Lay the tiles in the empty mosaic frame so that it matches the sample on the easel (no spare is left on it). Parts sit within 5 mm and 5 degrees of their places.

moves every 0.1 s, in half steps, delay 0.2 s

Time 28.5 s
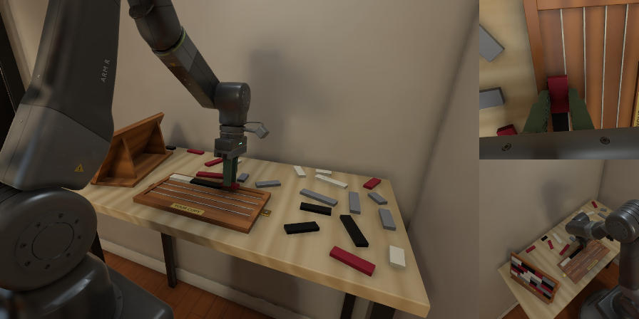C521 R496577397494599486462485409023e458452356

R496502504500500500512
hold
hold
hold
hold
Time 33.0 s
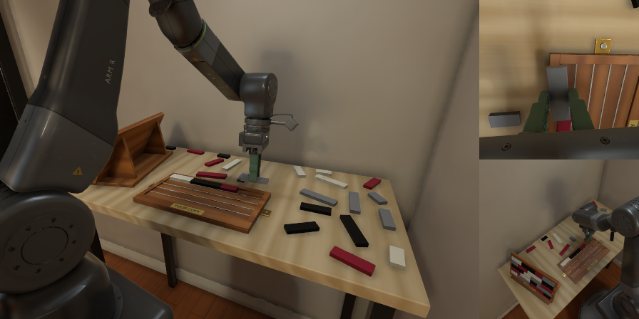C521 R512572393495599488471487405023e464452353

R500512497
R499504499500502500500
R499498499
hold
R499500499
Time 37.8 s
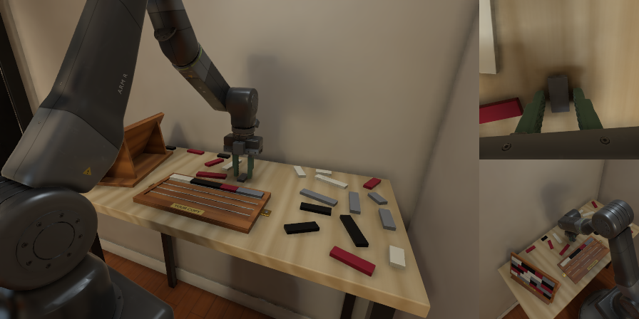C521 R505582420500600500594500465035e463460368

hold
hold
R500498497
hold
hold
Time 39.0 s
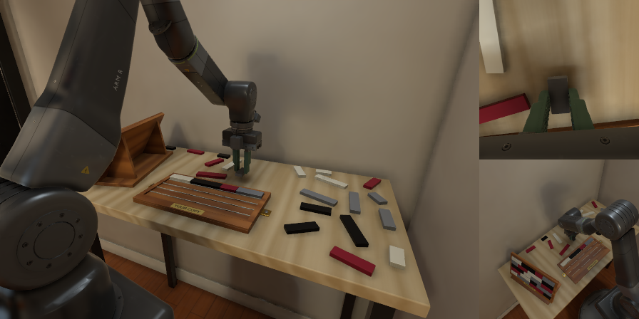C521 R502575419500600503585501448023e458454361

R423488481508560500500
R422494480509560503500
R422498480509560503500
R422500480509560503500
R422500480510560504500
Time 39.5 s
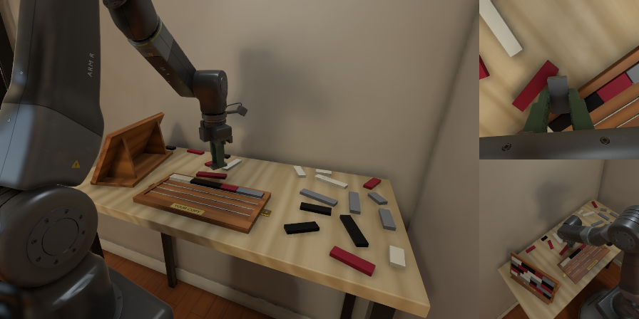C521 R482570414503600508545506411023e446447350

R422498480510560507500
R422500480510560507500
R423506481509558506500
R438514484509552506500
R456518488507542507500
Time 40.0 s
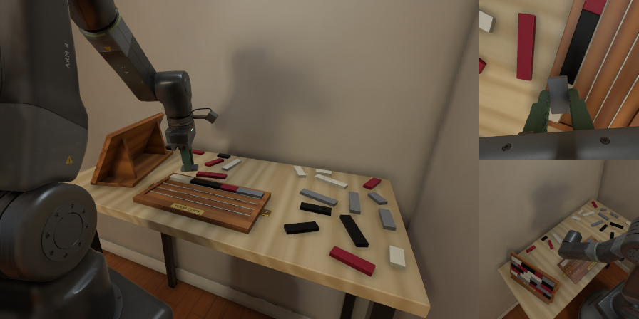C521 R461571409506599514490515402023e437444342

R479518493506528506500
R493516499503516503500
R500510500501508501500
R501504499
hold
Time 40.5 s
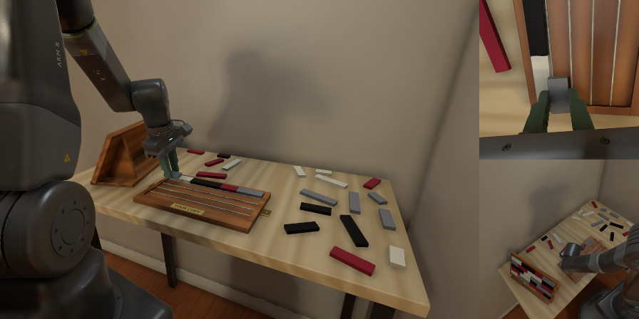C521 R453575408507598517462518409023e435444343

hold
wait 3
R503500500
hold
hold
hold
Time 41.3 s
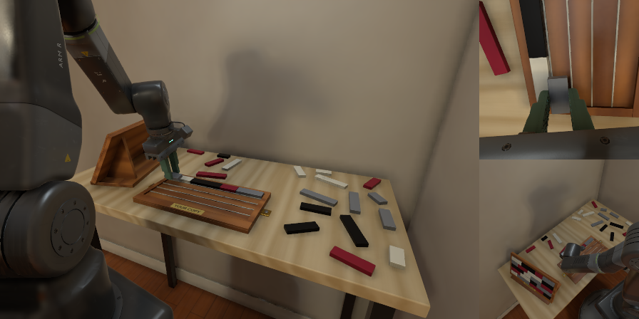C521 R454576408507598517462518409023e435444344

R499506499
R496514499
R499518499
R499516499
R497510497
R494502497500500500512
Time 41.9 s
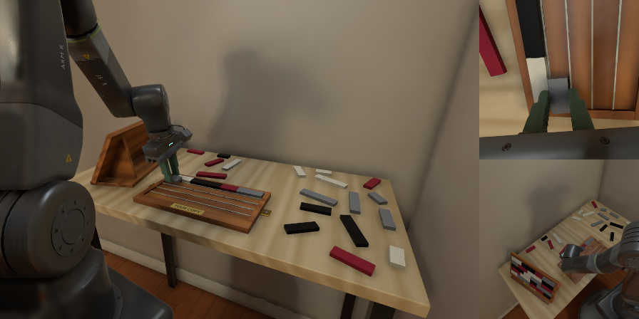C521 R453579408507598517462518409023e435446347

hold
hold
hold
hold
hold
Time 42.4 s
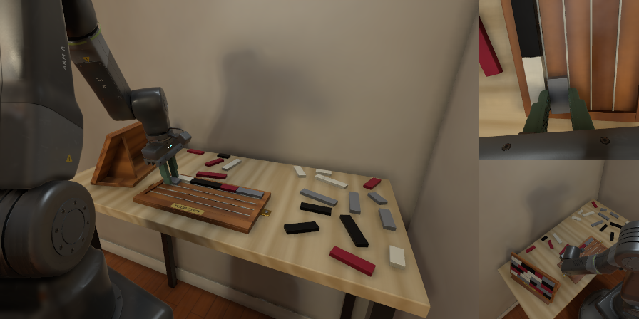C521 R453579408507598517462518409029e434446347

hold
hold
R500482503499494499500
R500464511500486497540
R502456541500468494540
R505462575497454492540
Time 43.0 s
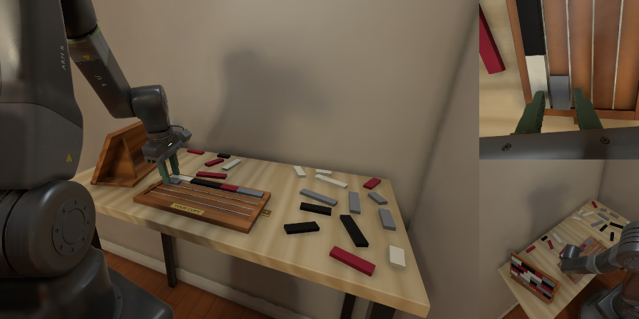C521 R453577408507598517465518408035e434445346

R507476596496446490540
R507490602494446489531
R508498603496446490500
R507500602496446490500
R507498602497444489500
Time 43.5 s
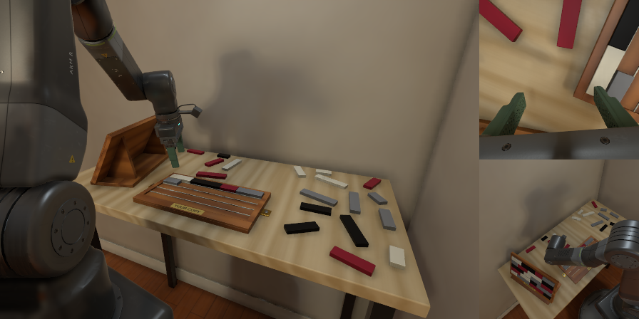C521 R454570430508598516509516402085e435448353

R507498602497444489500
R507498602498446490500
R507500602497446492500
R505500600496444490500
R505504598497446489500
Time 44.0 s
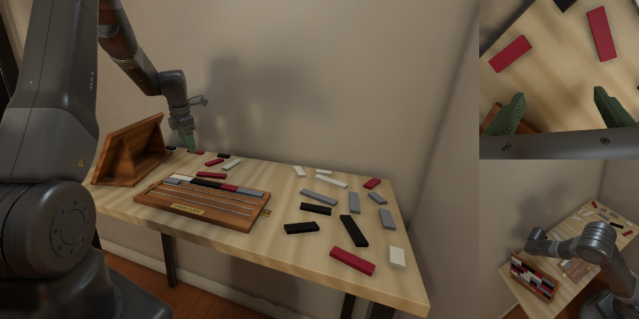C521 R456570461508598516562508422085e435461376

R505512581498454490500
R505520558499464493500
R502520530499476496500
R500518508500486497500
R501508499501492499500
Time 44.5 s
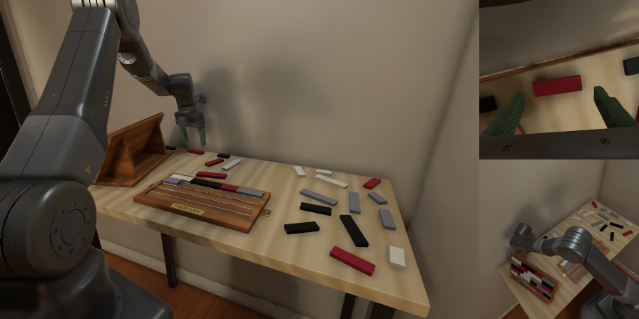C521 R457575480509598516587500450085e436474390

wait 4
R500498497
hold
hold
R499516496
R499532496
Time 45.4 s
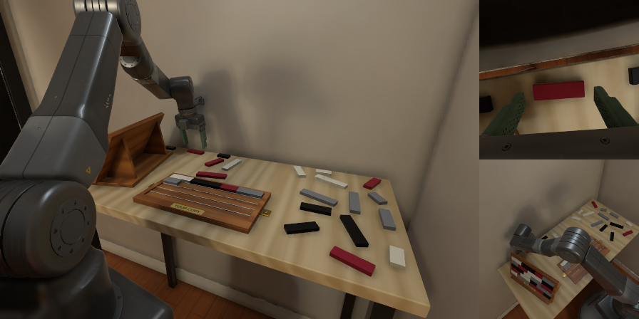C521 R457576480509598517589500454085e436475390

R500530497
R500516497
hold
hold
R501498499501500501479
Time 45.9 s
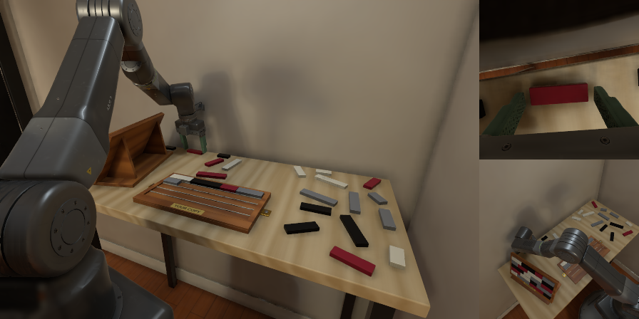C521 R457582480509598517589500454085e435477392

hold
hold
R500498497
hold
hold
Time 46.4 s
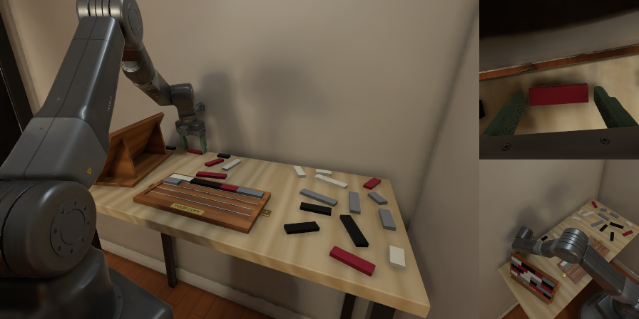C521 R457582480508598517589501454075e436477392

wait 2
R500478494
R503456486
R508442455503498500500
R512446422
R516462398504498501500
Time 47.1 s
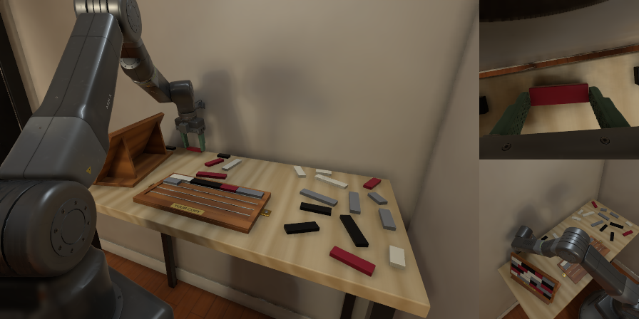C521 R457578479508598517589501454073e436474390

R517484388504496501500
R517496385503496500500
R516498387503498500500
R516498387503498500500
R517498385503496500500
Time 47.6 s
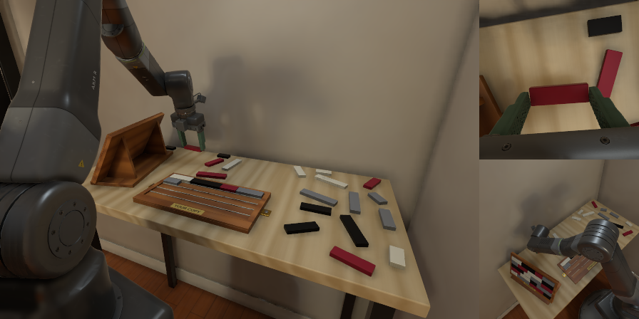C521 R460570453507597522590503456073e438457369

R519498387504496501500
R517498385504498501500
R516498387504498499500
R514502391504496499500
R514508405
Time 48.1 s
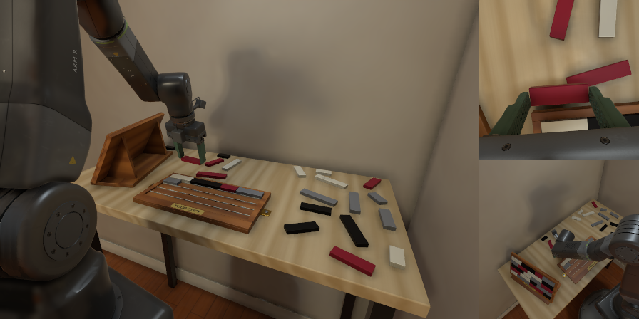C521 R465570423506596526591505459073e439446349

R512514428500498500500
R507518459500498500500
R501520484
R500514497
hold
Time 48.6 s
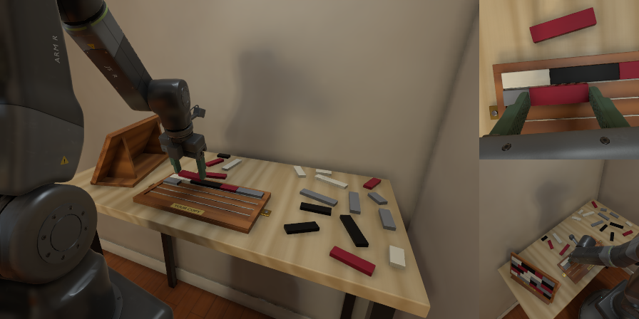C521 R468573401506596528592506462073e440442337

hold
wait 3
R500500500
hold
R500500500
hold
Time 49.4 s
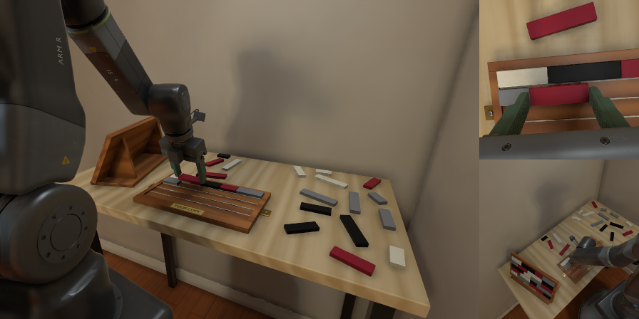C521 R468575402506596528592506462073e440443338

hold
R499508499503500500500
R496516499
R497518497
R499516499
R497510497
R494504497500500500512
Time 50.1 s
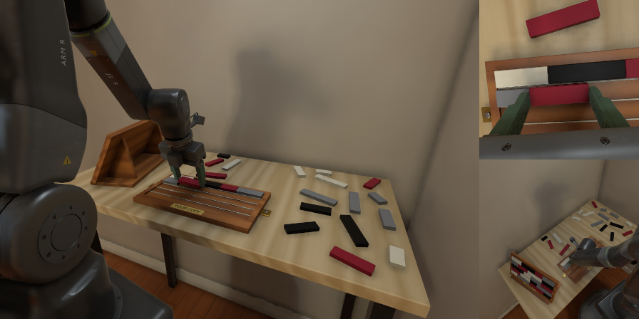C521 R468578401506595529592506462073e441444341

hold
hold
R499500499
hold
hold
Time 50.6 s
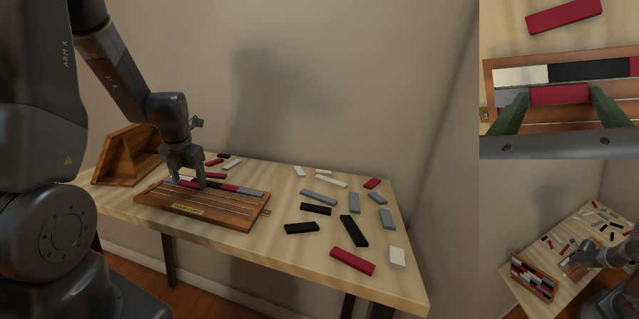C521 R467579401506595529592506462085e441444342

R503480503499502501500
R509460511496502501460
R527456541492504503460
R546468570487506504460
R556484588484506504500
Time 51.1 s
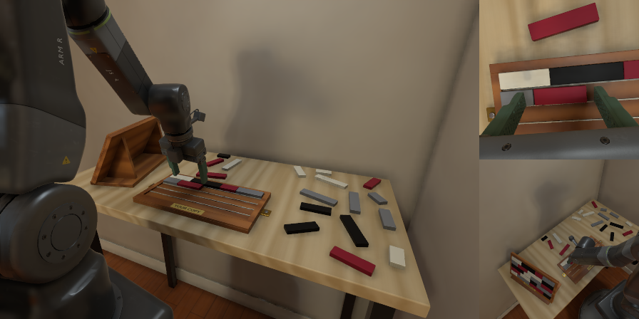C521 R469572405505596526591506460085e441443339

R559494591484506504500
R559498591486506503469
R560500590486508503500
R559502588486508503500
R558506587486506503500
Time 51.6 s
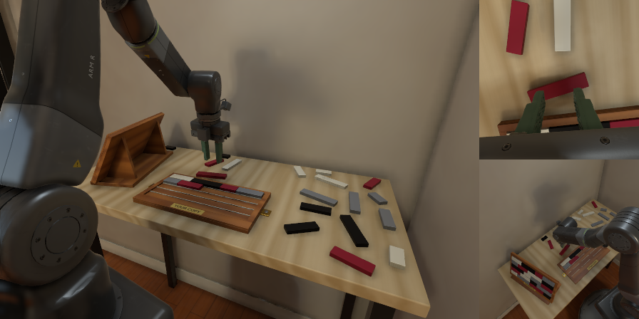C521 R485570429502599512589504454035e450452360

R546512573487504502500
R535520553490504502500
R519524527496504501500
R506522508497502500500
R500512500
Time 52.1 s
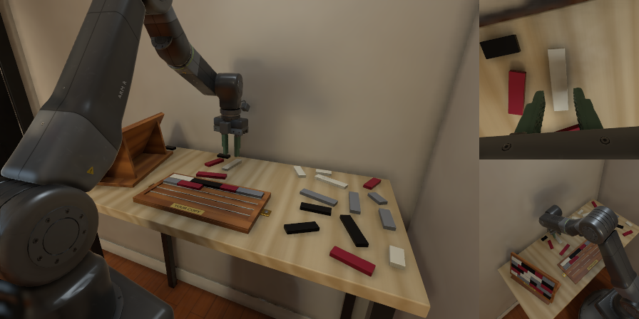C521 R496574446500600501586501450035e457464376

R499504499500500500500
hold
R500498497
hold
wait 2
R500496497
